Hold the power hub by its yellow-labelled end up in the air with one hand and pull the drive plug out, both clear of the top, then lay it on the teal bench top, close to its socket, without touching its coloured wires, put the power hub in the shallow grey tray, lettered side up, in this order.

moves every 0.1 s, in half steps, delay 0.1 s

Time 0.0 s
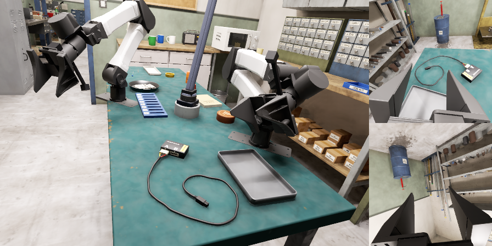C525 R403560408473546415596503471075 L539545365429534439453542578075

hold
R503500500502500499500 L498502501497504497500
R506500500503502497500 L497504503493508492500
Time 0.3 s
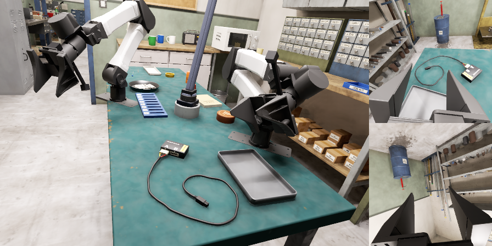C525 R403560408473546415596503471075 L539546365429534439453542578075

R513500499508504493500 L491506505485516486500
R521498497511506491500 L487508506476524479500
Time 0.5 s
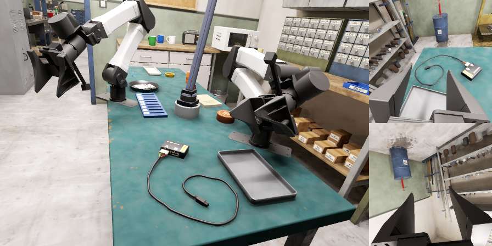C525 R404560408473547416595502470075 L538547366428535440457545578075

R530498498515508487500 L482512507468532469500
R535498501518510484500 L479514510461542465500
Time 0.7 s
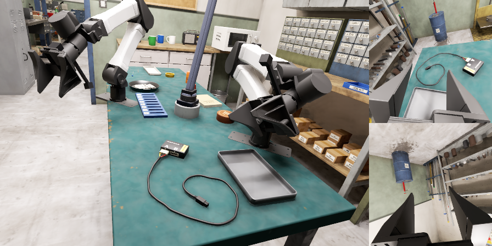C525 R406560407473551418595501469075 L537548366426535443465552578075

R544500499524512479500 L476518513456548462500
R552502499527514476500 L478520511453548461500
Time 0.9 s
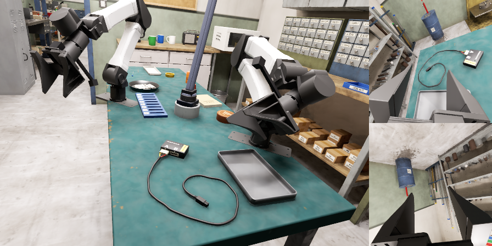C525 R410560407473559423594497465075 L535550367422538450487568572075

R557502498531514475500 L478520514450550464500
R561502500533516474500 L479520513451550465500
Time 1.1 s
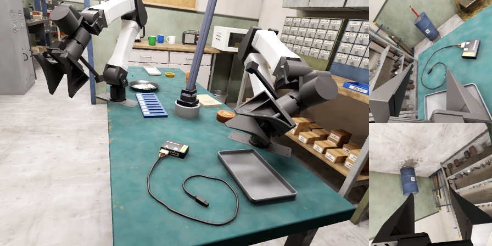C525 R415560407475568431591492460075 L532552368420541456507579561075

R561502500534516473500 L478522511451552468500
R562502501533516471500 L478522511450552470500
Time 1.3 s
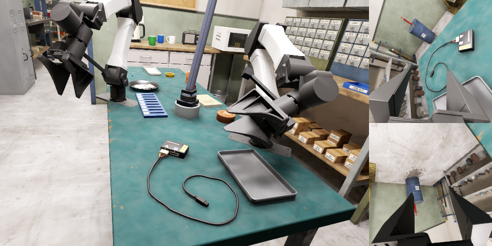C525 R421561407479577440588489454075 L530554370418544464526586545075

R562500501532516472500 L479522510451552471500
R564500500533516474500 L481522511451552474500
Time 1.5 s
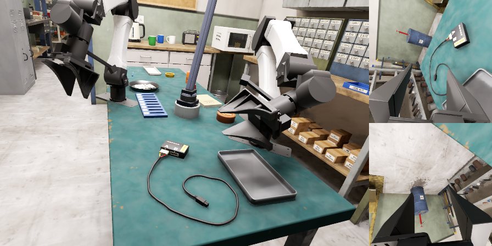C525 R426561407483584448585486450075 L528556371417546469537588529075

R564500500533516474500 L481522511451554477500
R564500500534516473500 L481522511452556478500
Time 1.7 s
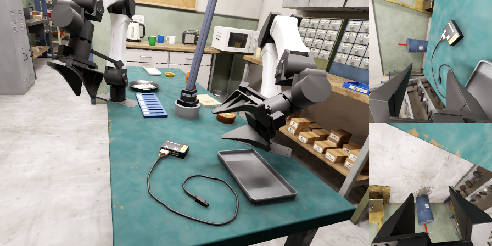C525 R434561407490591461580484442075 L526559372416549478550586501075

R564500500534516473500 L479522510450556480500
R565498499534516473500 L481522511450556482500
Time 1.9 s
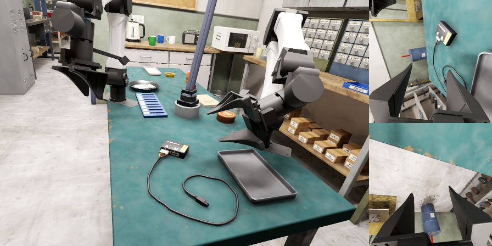C525 R440561407497596472575484436075 L524561373416552485554581477075

R567498500533516471500 L482524513451556484500
R567498500533518471500 L481524511451558487500
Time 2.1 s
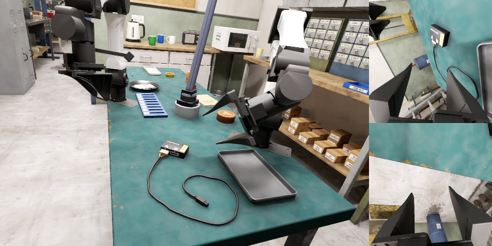C525 R446561407505598483570484430075 L522563374417555492552572454075

R567498500533518471500 L481522511450560488500
R567498500533516471500 L484522512451560490500
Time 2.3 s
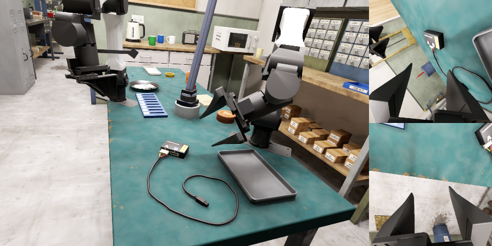C525 R453561407514599493564486424075 L520565375418558499543560433075

R565498499533516471500 L484520512454558493500
R564496497533516474500 L482522510454560493500
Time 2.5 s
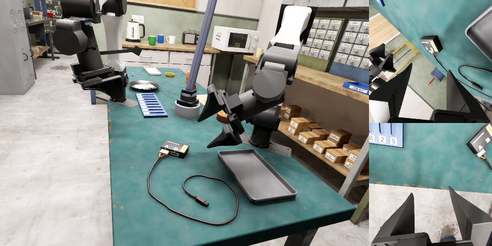C525 R459560407523597503559488420075 L518567376421560506530547417075

R560496498530514477500 L482522510454560495500
R552496499526512478500 L482520510455562497500
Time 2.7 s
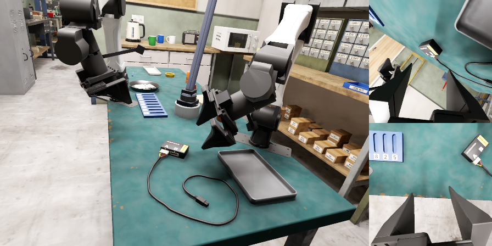C525 R465560406532594512553492416075 L516570377424563512512532406075

R545498500523510480500 L485518510459556499500
R536498498518510484500 L485516508465550499500
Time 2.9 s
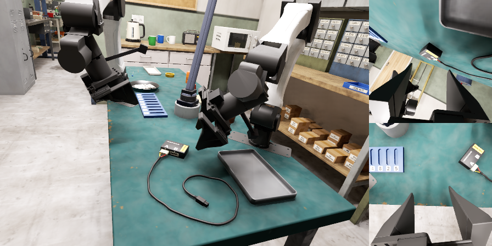C525 R470560406539590518550495413075 L515572379427566518492518402075

R528498499514506488500 L490514506473540500500
R518498500511504491500 L493510504482528500500
